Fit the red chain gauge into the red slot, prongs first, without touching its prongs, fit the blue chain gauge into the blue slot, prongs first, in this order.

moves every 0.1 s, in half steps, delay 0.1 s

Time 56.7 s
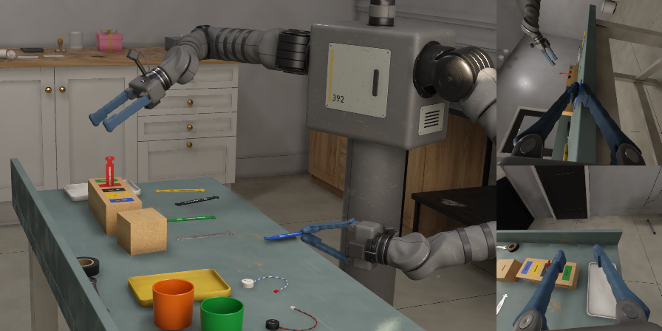C515 R412603730429550450442499581060e470563845 L534649676414500551500600500001e669622647

L456410505538492493500
L443412506544490491500
L432416506545490489500
L425422506546488487500
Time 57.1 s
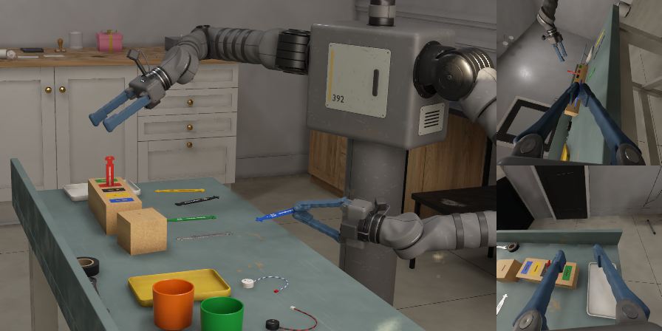C515 R412603730429550450442499582060e470563845 L528635677412495548504598518001e667622644

L420428505548488486500
L417434506546488484500
L415438507545488482500
L410442506545486482500
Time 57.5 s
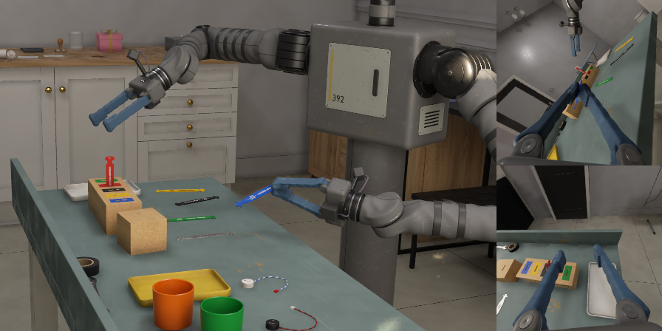C515 R412603730429550450442499582060e470563845 L515623678409490540509589544001e657624639

L407448507544486481500
L405452507544486481500
L403454506543486478500
L403458506541484477500
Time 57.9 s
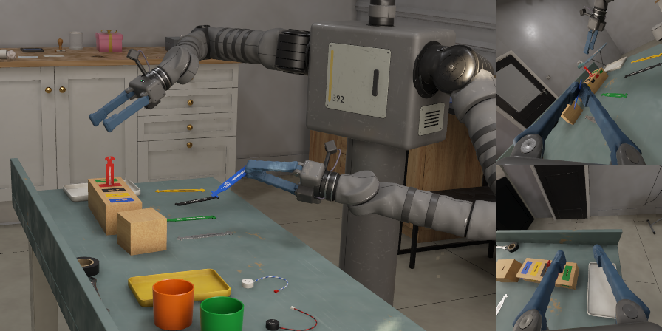C515 R412603730429551450442499582060e470563845 L499614679405490530513574566001e640625633

L403462506541484474500
L401466505539482473500
L400468504539482473500
L399472506536480473500
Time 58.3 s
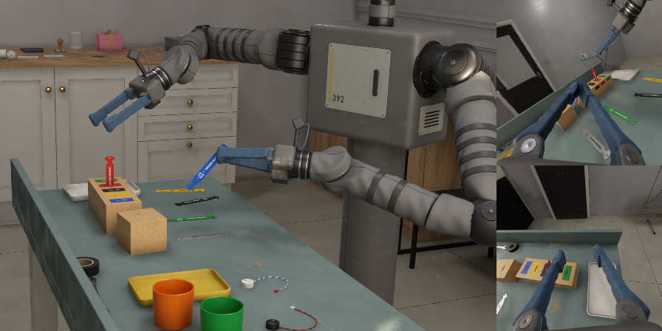C515 R412603730429551450442499582060e470563845 L483607679402497519515554583001e620625630

L399474506535478472500
L398476503533478471500
L397478500533476471500
L396482499531474470500
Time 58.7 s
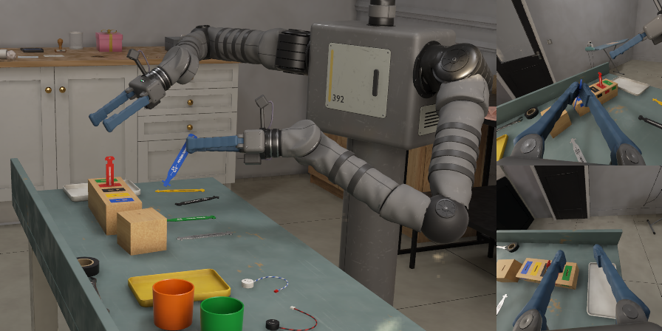C515 R412603730429551450442499582060e470563845 L466603680401510509512533594001e598626634

L396486499531472470500
L398490496528468471500
L402496493526466471500e376468584
L410502492523464472500
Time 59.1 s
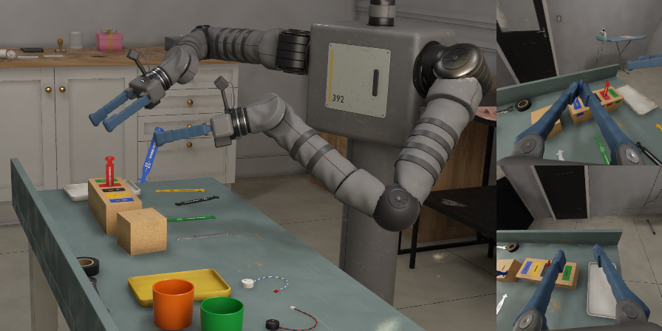C515 R412603730429551450442499582060e470563845 L449600679403525497501515599001e575623645

L425508487522462474500
L440512485519460474500
L459512486515460477500
L474510488513462480500e440466566
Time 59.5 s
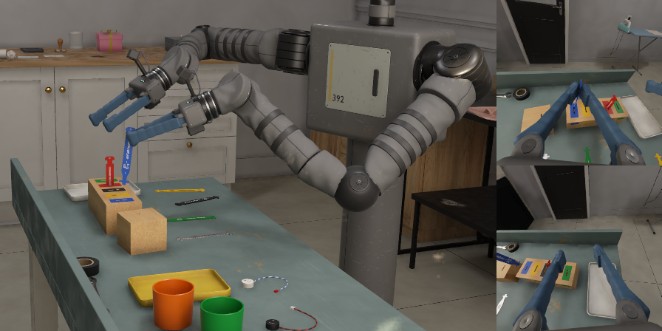C515 R412603730429551450442499582060e470563845 L435601678411541482482503598001e558618659

L488508492e462474540
L496504495504484493500e482484517
L499502497501494498500e494494506
hold
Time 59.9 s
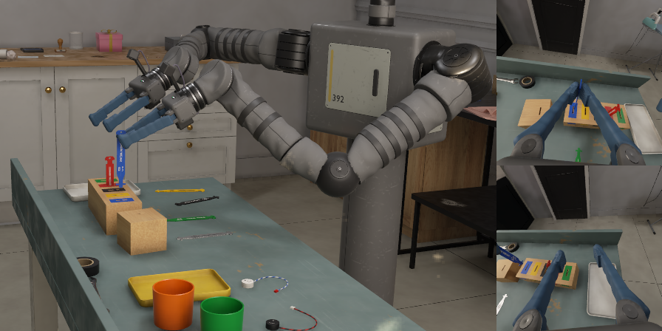C515 R412603730429550450442499582060e470563845 L432602676419550471466500594001e550613667

hold
L500516500499500497500e501496487
L500532500e504492476
L501538498499498497500e506496476
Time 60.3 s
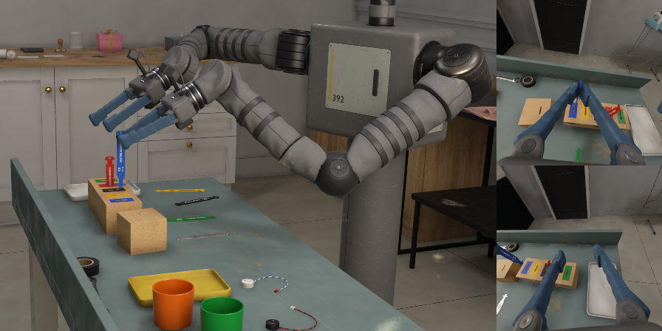C515 R412603730429550450442499581060e470563845 L432602676419551470465500594001e550613667

L501534498
L500526500
L500520500
L500520500
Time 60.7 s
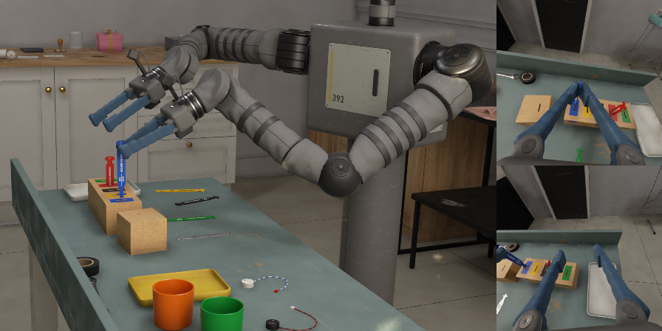C515 R412603730429550450442499581060e470563845 L432608676420551469464500593001e551613664

L500522500
L500518500
hold
hold
